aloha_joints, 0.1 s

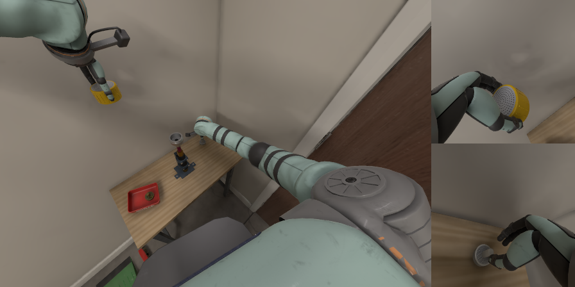R joints 45 22 -34 57 30 -71 76, 618 -223 816, -1 0 -100, 93 -36 0, 27, tips 12 19 104, 17 59 106, 3 60 105. L joints 123 46 -95 94 116 -97 121, 523 70 1231, -1 0 -100, -94 -33 1, 51, tips 13 -6 105, 18 -71 105, 3 -70 105. Torso joints 322. Base. Camera 91 -35 1446, 55 -29 -78, -44 -90 2
[2.141, 0.802, -1.657, 1.632, 2.024, -1.698, 2.108, 0.64, 0.013, -0.006, 0.105, 0.018, -0.071, 0.105, 0.003, -0.070, 0.105, 0.779, 0.378, -0.597, 0.991, 0.521, -1.242, 1.325, 0.34, 0.012, 0.019, 0.104, 0.017, 0.059, 0.106, 0.003, 0.060, 0.105, 0.322, 0.000, 0.000, 0.000]

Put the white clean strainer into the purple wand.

[2.141, 0.802, -1.657, 1.632, 2.025, -1.698, 2.107, 0.45, 0.014, -0.031, 0.101, 0.017, -0.055, 0.103, 0.004, -0.062, 0.104, 0.780, 0.377, -0.597, 0.988, 0.521, -1.240, 1.324, 0.34, 0.013, 0.020, 0.104, 0.017, 0.059, 0.106, 0.003, 0.059, 0.105, 0.322, 0.000, 0.000, 0.000]
